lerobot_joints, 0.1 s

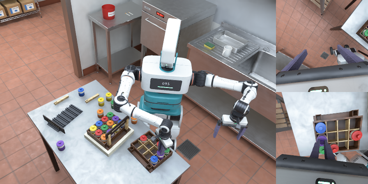R joints 93 9 -94 79 -87 87 -51, 482 2 100, 0 -1 -100, -86 -51 1, 17. L joints 116 66 -96 98 103 -106 32, 432 378 249, 0 0 -100, -1 -100 0, 128. Torso joints 397. Base. Camera 1325 -121 1406, -72 -4 -69, -9 100 4
{"right_j1.pos": 92.6, "right_j2.pos": 8.8, "right_j3.pos": -94.2, "right_j4.pos": 78.7, "right_j5.pos": -86.9, "right_j6.pos": 87.4, "right_j7.pos": -51.2, "right_grip.pos": 13, "left_j1.pos": 115.6, "left_j2.pos": 66.4, "left_j3.pos": -95.9, "left_j4.pos": 97.7, "left_j5.pos": 102.8, "left_j6.pos": -105.8, "left_j7.pos": 32.1, "left_grip.pos": 100, "t1.pos": 396.9, "forward.pos": 0.0, "left.pos": 0.0, "turn_left.pos": 0.0}

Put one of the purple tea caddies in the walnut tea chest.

{"right_j1.pos": 92.4, "right_j2.pos": 8.8, "right_j3.pos": -94.4, "right_j4.pos": 78.7, "right_j5.pos": -87.1, "right_j6.pos": 87.1, "right_j7.pos": -51.1, "right_grip.pos": 0, "left_j1.pos": 115.6, "left_j2.pos": 66.4, "left_j3.pos": -95.9, "left_j4.pos": 97.7, "left_j5.pos": 102.8, "left_j6.pos": -105.8, "left_j7.pos": 32.1, "left_grip.pos": 100, "t1.pos": 396.8, "forward.pos": 0.0, "left.pos": 0.0, "turn_left.pos": 0.0}
